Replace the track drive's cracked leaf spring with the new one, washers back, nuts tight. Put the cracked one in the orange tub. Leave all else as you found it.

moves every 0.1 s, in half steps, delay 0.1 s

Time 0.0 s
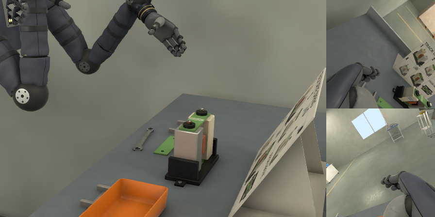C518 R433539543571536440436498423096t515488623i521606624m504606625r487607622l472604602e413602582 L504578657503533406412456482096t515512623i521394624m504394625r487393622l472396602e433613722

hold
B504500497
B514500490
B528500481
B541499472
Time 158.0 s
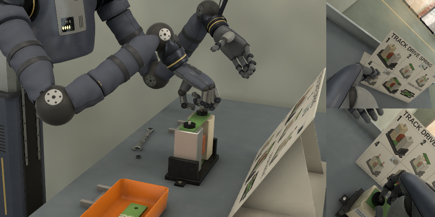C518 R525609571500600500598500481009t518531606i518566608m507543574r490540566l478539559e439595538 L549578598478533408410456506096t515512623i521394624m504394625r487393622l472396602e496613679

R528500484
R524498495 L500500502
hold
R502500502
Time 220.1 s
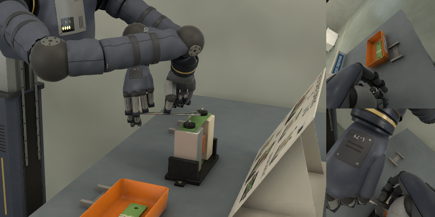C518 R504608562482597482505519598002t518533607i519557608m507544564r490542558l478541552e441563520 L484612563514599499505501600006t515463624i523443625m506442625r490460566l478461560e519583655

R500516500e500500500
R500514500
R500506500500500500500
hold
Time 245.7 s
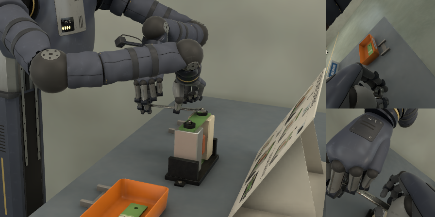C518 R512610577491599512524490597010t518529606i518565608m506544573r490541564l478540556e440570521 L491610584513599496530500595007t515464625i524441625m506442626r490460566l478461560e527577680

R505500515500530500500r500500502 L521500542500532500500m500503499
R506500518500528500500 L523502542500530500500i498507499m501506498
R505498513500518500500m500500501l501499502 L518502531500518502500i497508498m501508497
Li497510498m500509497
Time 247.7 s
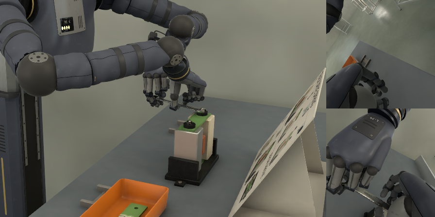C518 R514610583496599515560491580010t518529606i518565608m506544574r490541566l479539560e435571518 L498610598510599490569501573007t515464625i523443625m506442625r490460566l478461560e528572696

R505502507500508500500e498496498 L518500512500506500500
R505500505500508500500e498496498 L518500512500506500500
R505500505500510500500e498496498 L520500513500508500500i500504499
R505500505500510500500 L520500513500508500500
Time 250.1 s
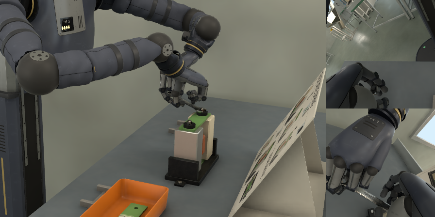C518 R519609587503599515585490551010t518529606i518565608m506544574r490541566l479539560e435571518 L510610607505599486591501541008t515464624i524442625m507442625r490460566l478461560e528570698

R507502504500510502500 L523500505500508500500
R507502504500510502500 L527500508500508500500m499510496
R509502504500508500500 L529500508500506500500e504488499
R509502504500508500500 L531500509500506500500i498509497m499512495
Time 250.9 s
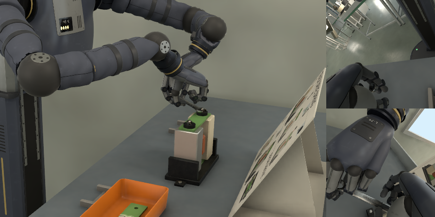C518 R520609588504599515590490542011t518529607i518565608m506544574r490541566l479539560e435572519 L511610608504599486595500530008t515464624i524444625m507438627r490460566l478461560e529569696

Rt499501499
Rt499502499 Li499501500
Li499499500m499514493
L516498502500496500500i499498500
R502504500500492500500 L518498500502488500500i500497500
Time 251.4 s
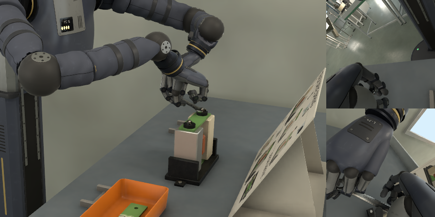C518 R520609588503599515590490543011t517528607i518565608m506544574r490541566l479539560e436571519 L511610608504599486595500531005t515464625i523448624m507442626r490460566l478461560e529569696

R502504500500486500500 L522496501502482500500i500497501m498514494
L526496502i500497501
R508502502500502502500t500502500 L530496503498498500500
R510504502500508502500 L532496503498504502500i499498500m498519492
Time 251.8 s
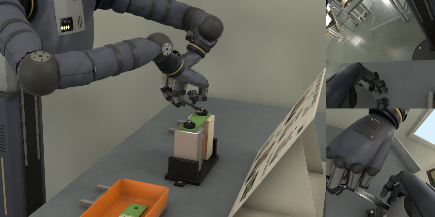C518 R520610588503599515587490548010t517529606i518565608m506544574r490541566l479539560e435571519 L511610608505599488593500537009t515464625i524444625m507438626r490460566l478461560e528569697

R510504502500508500500 L532498503500504502500
R506502501500498500500 L504504499500496500500i499501500m499523490
Rt501502499 L502502498m500525489
Lm500522490
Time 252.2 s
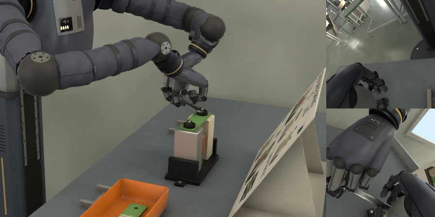C518 R520610588503599515589490545010t517529607i518565608m506544574r490541566l479539560e436571519 L511610608506599488594499534010t515464624i523441625m505439626r490460566l478461560e529569697

L514498503500498502500i500501500
R504502501
Rt500502500
R506502501500498502500 L518496502498496502500i501500500m503515493
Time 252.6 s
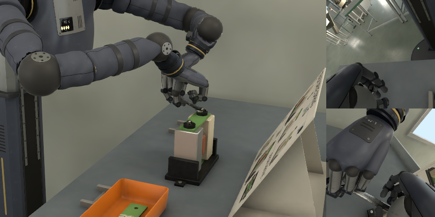C518 R520610587503599515588490546010t518529606i518565608m506544574r490541566l479539560e436571519 L511611608505599488594499534006t515464625i523442625m502445624r490460566l478461560e529569697

R504502501500496502500 L522494501498490502500
R504502501500496502500 L524494503498488502500m500515493
L526492510498492502500m495515493
R507502506500502500500 L530492511498498502500m495515493
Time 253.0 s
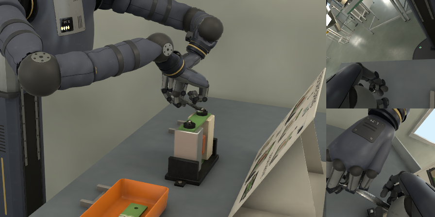C518 R520610587502599515587491548009t518530606i518565608m506544574r490541566l479539560e436571519 L511611607506599488593499538007t515464625i525441626m510443625r490460566l478461560e528569697

R509502506500506500500 L533494509498504502500i499503499
R509504504500508502500 L534494505498506502500
R511504505500508502500 L536494506498504502500i499503499m500522490
R505502503500500500500 L505502503500498502500m501524489
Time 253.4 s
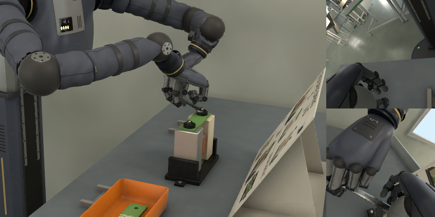C518 R520610587502599515589491545010t517529607i518565608m506544574r490541566l479539560e436571519 L513610608505599487594499534011t515464624i524441626m504436627r490460566l478461560e528569697

R505502503500498500500 Li499502500m502526489
Lm506521490
L508500508500498502500i499498501
Lm501521490
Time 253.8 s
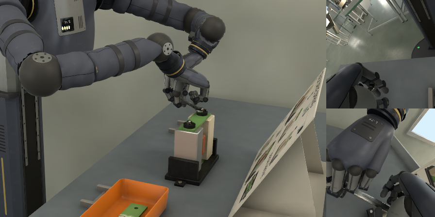C518 R520610587503599516589491545011t518528607i518565608m506544574r490541566l479539560e436571519 L513611607506599487594499534007t515464625i525445625m503441625r490460566l478461560e529569697

Rt499503498 Li498498500
L506502510i498497501
R501502504500498502500t499504498 L501500506500496502500i498496501
R499500504498494500500t499504499 L495500505500492502500i497496501
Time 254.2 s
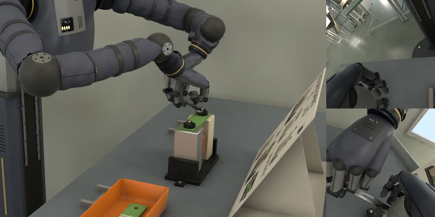C518 R520610587503599516589491545011t518528606i518565608m506544574r490541566l479539560e436571519 L513611607506599487594499535007t515464625i525445625m504441626r490460566l478461560e528569697

R500500502498490500500 L493500503500490502500m500522489
R498500500500488500500 L495498497500488500500i497493501
R498500500500490502500 L497496497500488500500i499498500m496514492
R498500502500490502500 L496494499500488502500i501500500m497510494
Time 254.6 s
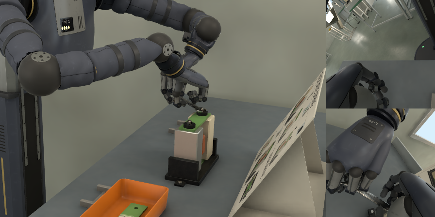C518 R519610587502599515586491550008t517531606i518565608m506544574r490541566l479539560e435571519 L510611607506599488591499542003t515464625i522442625m508451621r490460566l478461560e528570698

R498500502500488500500 L496494499500486502500m498506497
R496500499500488500500t501500500 L493494496498486502500m499504498
R495500497500490500500t501499500 L491494494498488502500m500501500
R496500499500492500500 L490496492500488502500m501499501
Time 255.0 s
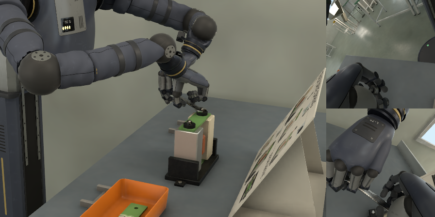C518 R519610587500599515582491557007t517532606i518565608m506544574r490541566l479539560e435571518 L508611606507599488587500550002t515465625i523442625m506454620r490460566l478461560e528570699

R496500499500494500500t500498501 L489498493500488502500m501496502
L487498495500488502500m501495502
R500500500 L489498495500488500500m500491504
L489498495500490500500i500501500m500492503
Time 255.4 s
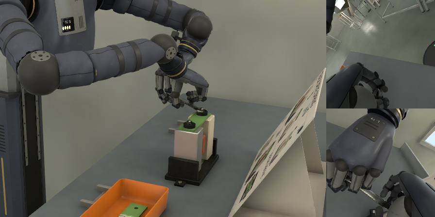C518 R518610587500599515579491561009t518530606i518565608m506544574r490541566l479539560e435571518 L506610605507599488582501557004t515465625i524442626m508451622r490460566l478461560e528570699

L493498496500494500500m499493503
L496500499m499497501
L498500500
hold
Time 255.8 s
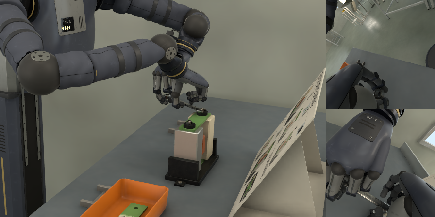C518 R518610587500599515579491561010t518529607i518565608m506544574r490541566l479539560e435571518 L505610604508599489579500561008t515465625i524442626m507442626r490460566l478461560e528571699

hold
R498498498 L497500495t500499500
R497498495500498498500 L493500492500498500500
R497498497 L495498493
hold
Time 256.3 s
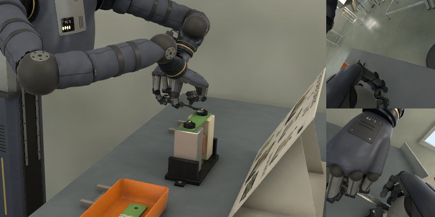C518 R518610586500599515579491561010t518529607i518565608m506544574r490541566l479539560e434571518 L504610603508599489579500562008t515465625i524442626m507442625r490460566l478461560e528571698

Lt500499499
L500500500
Lt500498499
L498498500
Lt499499500
hold
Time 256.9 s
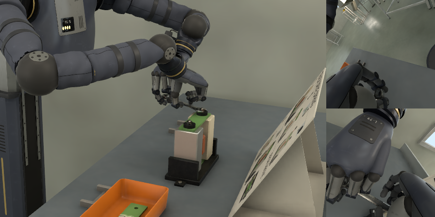C518 R518610586500599515578490561010t518529607i518565608m506544574r490541566l479539560e434571518 L504610603508599489579500562007t515464624i524442626m507442625r490460566l478461560e528571698

L500498500
hold
Lt500498500
Rt500505500i500495500
Ri500494500
Rt500500499i500494500
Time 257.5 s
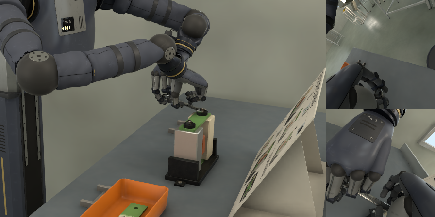C518 R517610586500599515578490561007t518531607i518562609m506544574r490541566l479539560e434571518 L504610603508599489579500562008t515465625i524442626m507442625r490460566l478461560e528571698

Rt500498499i501494499
Ri501494499 Lt500498499
R500500500i501494499
Rt500501500i500499500
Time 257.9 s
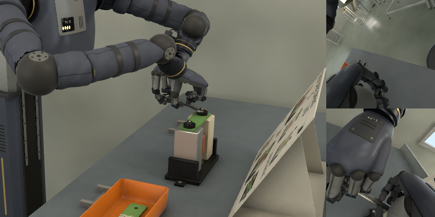C518 R518610586500599515578490561005t517529606i519555608m506544574r490541566l479539560e434571518 L504610603508599489579500562007t515464624i524442626m507442625r490460566l478461560e528571698

Rt500503499i500498498m500500498r500500498l500500499
Rt500504499i500497498m500500497r500500497l500500497
Rt501504499i501496498m500500497
Rt500503499m500500497r500500497l501500497
Rm500500497r500500497
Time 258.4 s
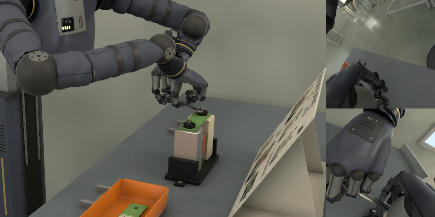C518 R517610586500599515578490561002t518532606i519556608m506544571r490541563l479539557e434571518 L504610603508599489579500562007t515464624i524442626m507442625r490460566l478461560e528571698

Rm500500497r500500497l501501498
Rm500500497r500500497l500500498
R502500500500502500500 L501498504500502500500
R502500500500504500500m500500497r500501498l500501498 L501498506500504500500
R498500502500502500500 L495498505500502500500
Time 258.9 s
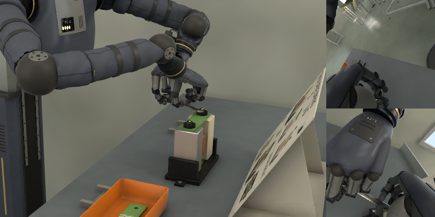C518 R518609586500599515579490561002t518533607i519556608m506544567r490540559l479539554e434571518 L504610603508599489579500561007t515464624i524442626m507442625r490460566l478461560e528571698

R493500503500498500500 L489500504500498500500
R490500506m500501499r499501499l500501499 L487500505m500501500e501494506
R488500510 L488498508
hold
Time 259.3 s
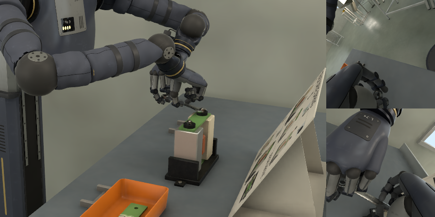C518 R517609586501599515579490561002t517533606i519556608m506544565r490542558l479541552e433571517 L502610604508599489579500561007t515464624i524442626m507442626r490460566l478461560e528570699

L495498503
Lt500499500
Lm499501499
L502500498
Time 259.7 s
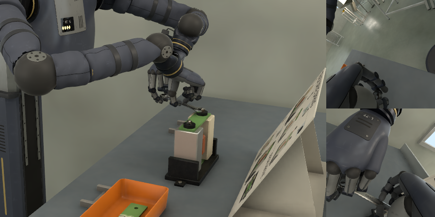C518 R516609587500599515579490561002t517533606i519556609m506545564r490542558l479541552e433571517 L501609605508599489579500561007t515464624i524442626m507442626r490460566l478461560e528570700

R504502501500502500500 L511500498500502500500
R510502500500506500500 L519498498500506500500
R513502497500510500500 L521498497500510500500
R513502497500508500500 L519500498500508500500
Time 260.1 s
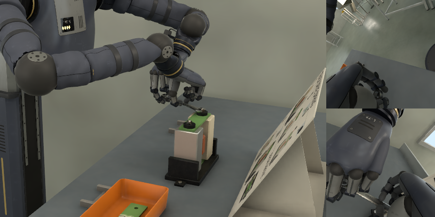C518 R517609587501599515580490559002t517533606i519556609m506545564r490542558l479541552e434571518 L503609605508599489580500560007t515464624i524442626m506442625r490460566l478461560e528570700

R509502498500504500500 L511500498500504500500m501502499
hold
hold
Lm500501500
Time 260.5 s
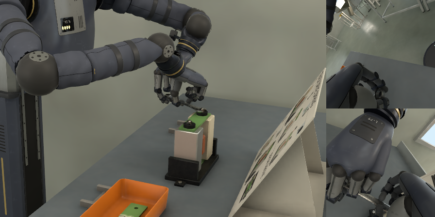C518 R518609587501599516582490556003t518532607i519556608m506545564r490542558l479541552e434571518 L506609604507599489582500557008t515465625i524442626m507442625r490460566l478461560e528570699

hold
Lt499497500
hold
Lt499497499m499500500
hold
R505502497500502500500
R505502497500504500500 L502500502500502500500t499497499i500501499
R505502497500504500500 L503500507500504500500m501500500
R500502498 L497500505500502500500
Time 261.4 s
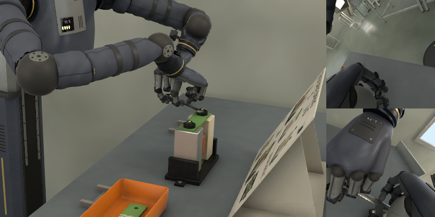C518 R518609587501599516583490555003t519532607i519556608m506545564r490542558l479541552e434571518 L506609605507599488583500556007t515465625i524442625m506442625r490460566l478461560e528570699

R496502501500498500500 L491500504500498500500t500497499
R493502505 L487498505
R490502508 L488498508
Lt501497499
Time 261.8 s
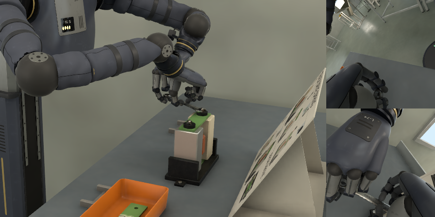C518 R517609587501599516582490556003t518532607i519556608m506545564r490542558l479541552e434571518 L504609606508599488583500556007t514464624i524443625m507441626r490460566l478461560e528570700

Li500499501
R500502500 Lt502498499m499501499
hold
L498498502m499502499
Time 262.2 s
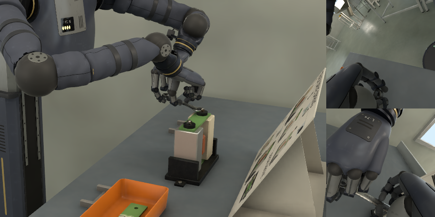C518 R516609588501599516582490556003t518532607i519556608m506545564r490542558l479541552e434571518 L504609606508599488583500556007t514464624i524442626m506441625r490460566l478461560e528570700

R495496505500500502500 L492492507t501498500m500502499
R488490510 L488486510
R483486511 L483482511t501498500
R479484502498496500500 L477484503500498500500
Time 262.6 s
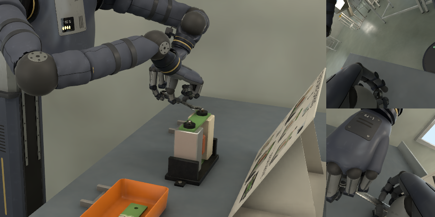C518 R515608589500599516582491556003t518533607i519556609m506545564r490542558l479541552e434571518 L502608607507599488583500556006t515463624i524442626m506442625r490460566l478461560e528569701

R475488484498484500500 L466490478500486500500
R473494465500472500500 L456496451500472500500t500501501m500499501
R473498455502468500500e471488481 L450498438500466500500t499502501
R474500453502466500500 L451500434500464500500t499502500
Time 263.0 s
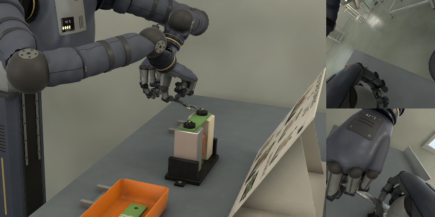C518 R509606585499599515574491567003t518533606i519556609m506545564r490542558l479541552e430569515 L494606601509599490574500567006t516463624i524442626m506442625r490460566l478461560e528570697

R475498454500464500500 L456500433500464500500
R477498454500464502500 L460498432500464500500e499506420
R479498454500466502500 L462498430500466500500
R480500452500466500500 L465500429498466500500
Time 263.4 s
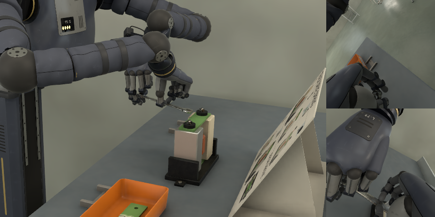C518 R504606575494599514554491584003t518533606i519556609m506545564r490542558l479541552e425568512 L485605586511599493554500584008t515464624i524442626m506442625r490460566l478461560e529572681

R480500451500464500500 L467500427498464500500
R482500451500464500500 L471500426500464500500
R486498452500464500500 L476500425500464500500
R486498452500466502500 L478500423498466500500
